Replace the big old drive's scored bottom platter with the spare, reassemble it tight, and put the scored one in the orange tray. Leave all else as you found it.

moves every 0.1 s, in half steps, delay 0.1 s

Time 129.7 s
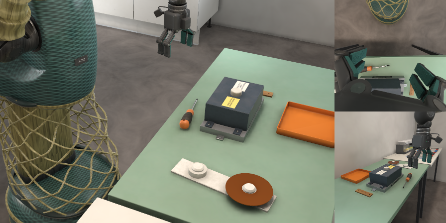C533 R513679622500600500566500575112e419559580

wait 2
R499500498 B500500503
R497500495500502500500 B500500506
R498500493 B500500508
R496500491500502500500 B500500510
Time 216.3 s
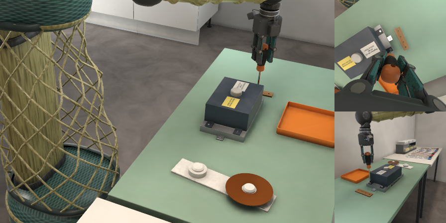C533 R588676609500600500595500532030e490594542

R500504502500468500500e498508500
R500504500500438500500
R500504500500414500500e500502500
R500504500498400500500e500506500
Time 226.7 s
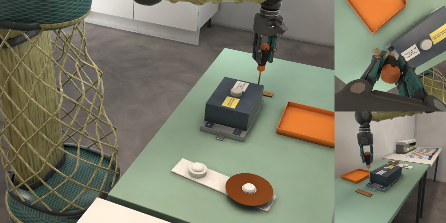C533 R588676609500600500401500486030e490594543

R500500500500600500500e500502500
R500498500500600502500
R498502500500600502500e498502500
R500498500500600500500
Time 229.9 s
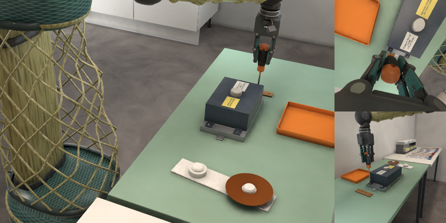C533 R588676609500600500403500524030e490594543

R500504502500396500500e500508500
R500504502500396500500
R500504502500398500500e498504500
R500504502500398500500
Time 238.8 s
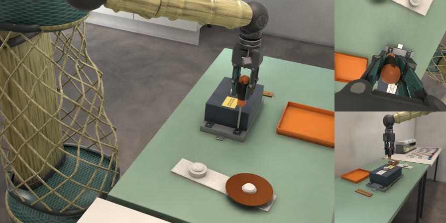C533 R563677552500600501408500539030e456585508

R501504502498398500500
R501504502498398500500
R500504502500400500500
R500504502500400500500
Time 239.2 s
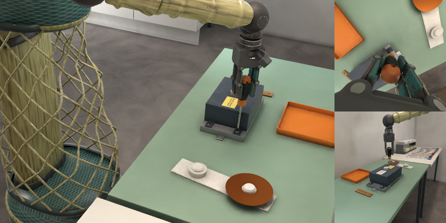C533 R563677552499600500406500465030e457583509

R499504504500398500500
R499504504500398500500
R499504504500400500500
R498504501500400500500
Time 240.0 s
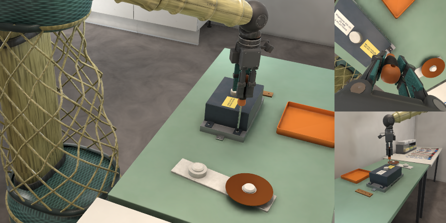C533 R562677553500600500514500401030e458579509

R500504502500498502500
hold
hold
R500498500
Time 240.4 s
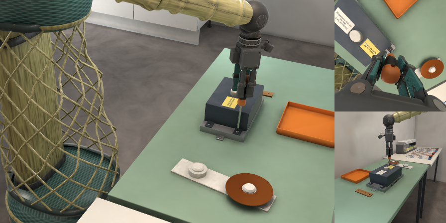C533 R562677553500600499515499401030e458579510

R500494500502506500500
R500494500502540500500
R500496502500576500500e503492503
R501498502500592500500e503494503
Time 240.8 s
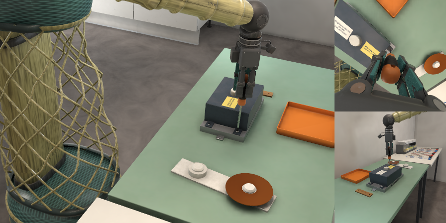C533 R562677552499600500494500400030e458578510

R502498500500598500500e500498500
R500498500500598500500
R500500500500600500500e501490502
R500498500500600500500
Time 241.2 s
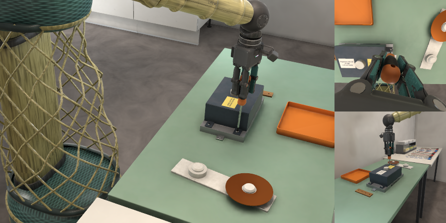C533 R563677552500600501429500430030e458577510

R500498500500600500500e501488502
R502498500500600500500e501490502
R500500500500600500500e503494503
R500498500500600500500
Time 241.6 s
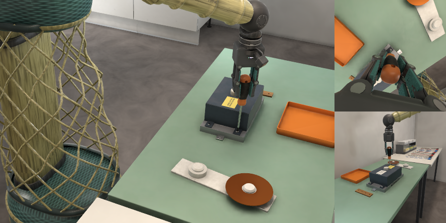C533 R563676552500600501400500499030e459574511

R500498502500600500500e501490502
R500498502500600500500
R498500500502600500500e505486505
R500498500502600500500e503486505
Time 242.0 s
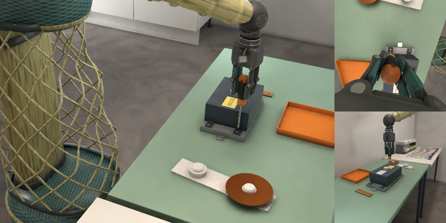C533 R563676552501600500427500568030e459572511

R500500500500600500500e505490505
R500498500500600502500
R498498501500600500500e506482508
R498498501500600500500
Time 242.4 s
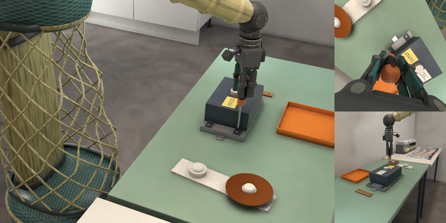C533 R563676552501600500493500600030e460569513

R498500501500600500500e506486508
R500498500500602500500
R500498502500600500500e504484507
R500498502500600500500
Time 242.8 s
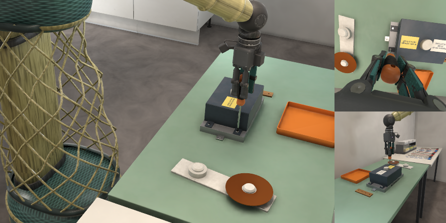C533 R562676552501600499565500576030e461565514

R500500502500602500500e508484510
R500498502500600500500
R500502502502568500500
R500506502500530500500
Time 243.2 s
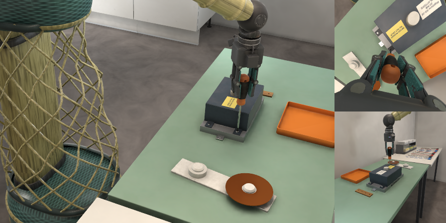C533 R562676552500600499599500514030e463561517

R500506500500492500500e500510498
R500504500500460500500e492516490
R500504500500430500500
R500504500500408500500e491520487
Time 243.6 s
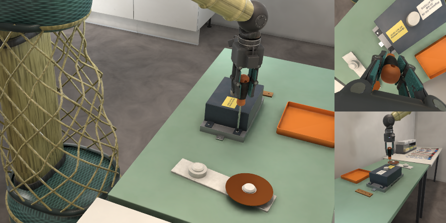C533 R562677552500600499596500527030e463561517

R500504500500398500500
R500504500500396500500e491524487
R500502500500396500500
R500502498500396498500e491522487
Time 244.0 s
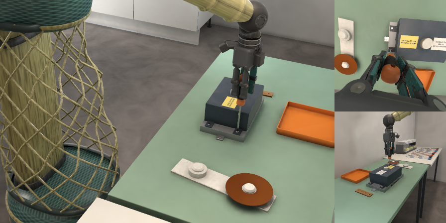C533 R562677552500600499552501585030e462565515

R500502500500396498500
R502502500500396500500e492522490
R502502500500396500500
R502502500500398500500e494518492
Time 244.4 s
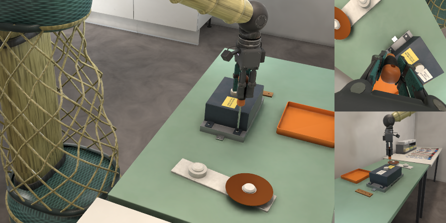C533 R563677552500600500477500597030e460569513

R500502502500398498500
R500502502500398498500e494518492
R500502500500398500500
R502502500500398500500e497518495
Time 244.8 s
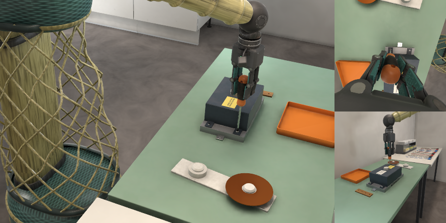C533 R563677552500600500416500554030e459572511

R501502502500398500500
R500502502500398500500e497518495
R500502502500398498500
R500502502500398498500e495514495
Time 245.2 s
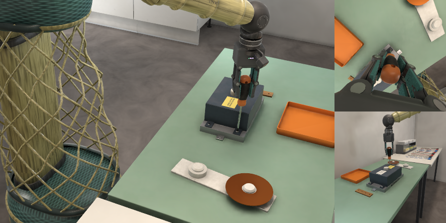C533 R563677552499600500402500480030e459575511

R500502502500398500500
R500502502500398500500e499510498
R500502502500398500500e493514494
R498502501500398500500
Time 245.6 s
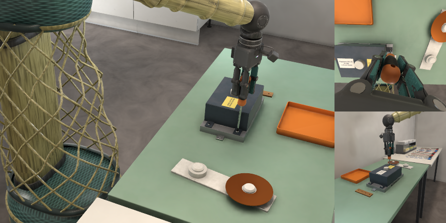C533 R563677553499600500444499417030e459577510

R498502501500398500500e493512494
R498502500500406500500
R498502500502442500500
hold
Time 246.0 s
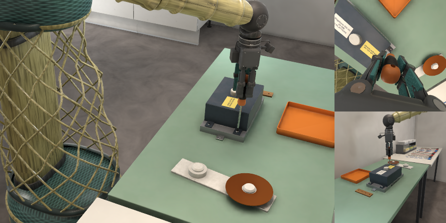C533 R562677553500600500512500401030e458579510

hold
R500502502500500502500
hold
R500498500
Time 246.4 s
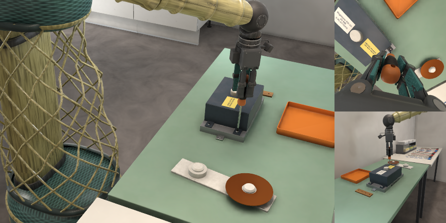C533 R562677553500600500516500401030e458579509

R500494500500508500500
R500494500500540500500e500500500
R501496502500574500500
R501498502500592500500e501492502
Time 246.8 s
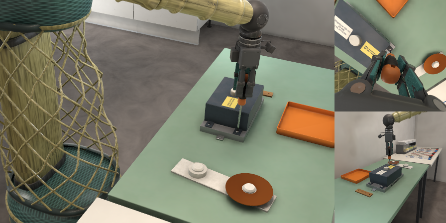C533 R562676552499600500495500400030e458579509

R502498500500600500500
R500500500500600500500e498496500
R500498500500600500500
R500498500500600500500e503492503
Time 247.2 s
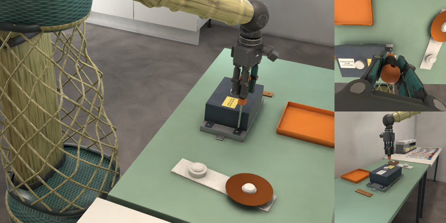C533 R563676553500600500429500430030e458577510

R500498500500600500500
R500498502500600500500e501490502
R500498502500600500500
R500500500500602500500e501490502
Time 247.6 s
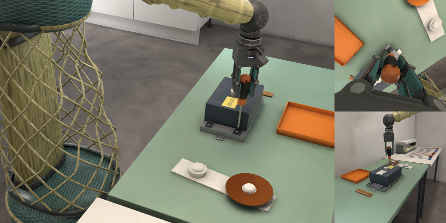C533 R563676552500600500400500498030e459575511

R500498500500600500500
R500500500502600500500e501490502
R500498500500600500500
R500498500500600500500e503486505
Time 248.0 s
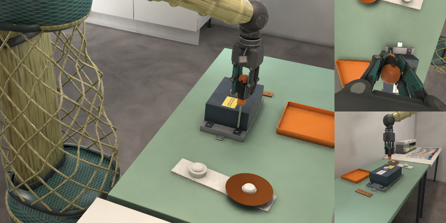C533 R563677552500600501427500568030e459572511

R500498502500600500500
R498500501500600500500e503488505
R500496500500600500500
R498500500502600500500e503486505
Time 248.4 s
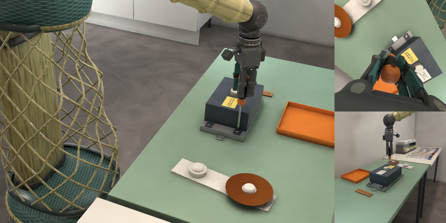C533 R562676552501600500493500600030e460568513

R500498502502602500500e506484508
R500500502500600500500e506486508
R500498502500600500500
R498498501500600500500e508482510
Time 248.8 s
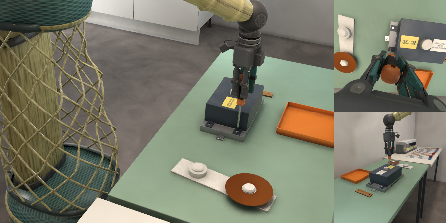C533 R562676552501600500564500577030e461565514

R500498502500602502500
R500500502500598500500e509482513
R500502502500570500500
R498508501500532500500
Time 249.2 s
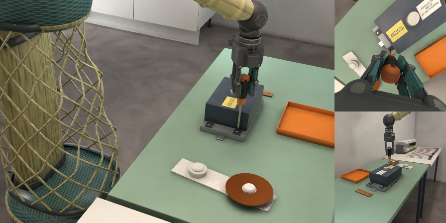C533 R562677552500600499599500515030e463561517

R500504500500492500500
R500504500500460500500e496514493
R502504500500430500500
R500504500500408500500e493522488
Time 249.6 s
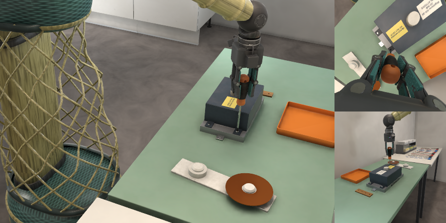C533 R562677552500600499596500527030e463561517

R500504500500398500500
R500504500500394500500e489526485
R500504500500396500500
R500504498502396500500e491524487
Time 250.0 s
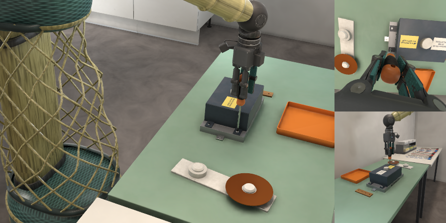C533 R562677552500600499552501586030e462565515

R500504500502396500500
R502504500500396500500e492524490
R501504502500396500500
R500504500500394500500e494520492
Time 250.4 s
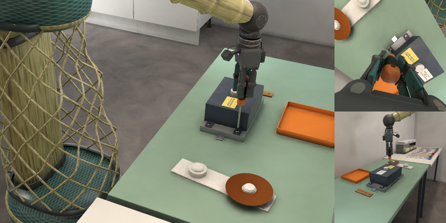C533 R563677552500600500478500598030e460569513

R500504500500396498500
R500504500502396499500e494518492
R500504502500396500500e496522493
R500504502500396500500
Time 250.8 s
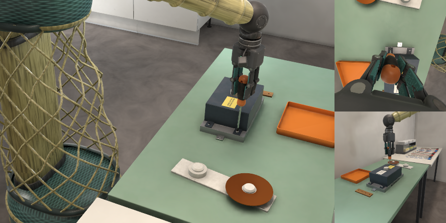C533 R563677552500600501416500555030e459572512

R500504502500396500500e495514495
R500504502500396500500
R500504502500396500500e499512498
R500504502500396500500e495518495
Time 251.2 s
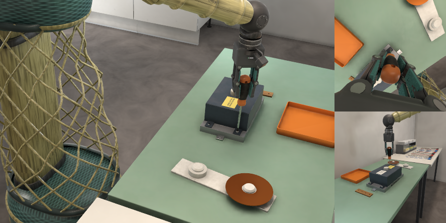C533 R563677552500600500402500481030e459575511

R500504502500394500500
R498504501500396500500e495516495
R498504501500396500500
R498504500502396500500e499510498
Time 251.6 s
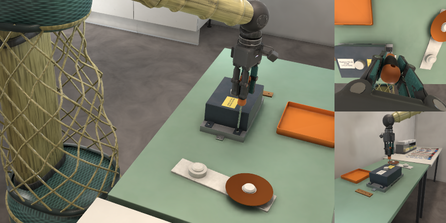C533 R563677553500600500443499418030e459577510

R498504500502396500500e499510498
R498502500500402500500e495516495
R498504501500438500500
hold
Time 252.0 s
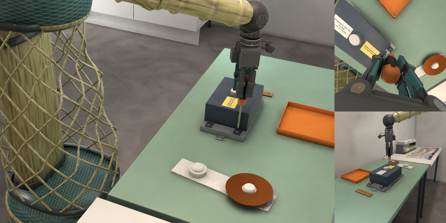C533 R562677553500600500511500401030e458579509

R500504500
hold
R500502500
R500498502500498500500
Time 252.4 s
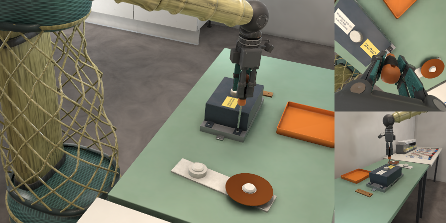C533 R562677553499600500514500401030e458579509

R500494502500504500500
R500494500500536500500
R500496500500574500500e503492503
R500498502500592500500
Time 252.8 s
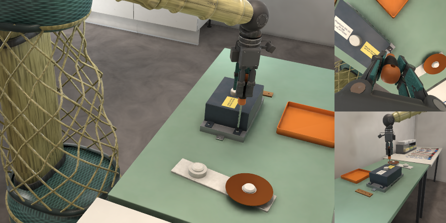C533 R562676552500600500495500400030e458578509

R501500502500598500500e501492502
R502498500500600500500e500498500
R500500500500600500500
R500498500500600500500e501490502
